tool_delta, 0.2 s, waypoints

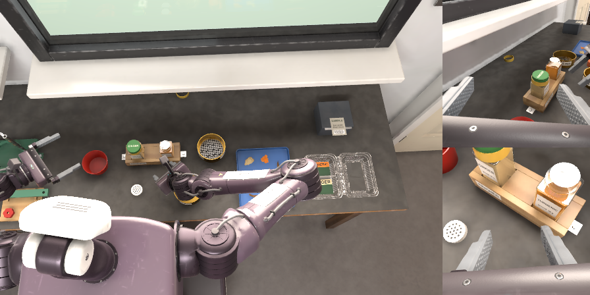R -197 1241 384, -44 76 48, 73 0 68, 64. L -487 1087 401, 74 25 62, 60 15 -78, 110. Base. Camera 1309, 0 93 36, 100 0 0

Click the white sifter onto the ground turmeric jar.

R489477497522500474500 L500500500500500500500 B500500500
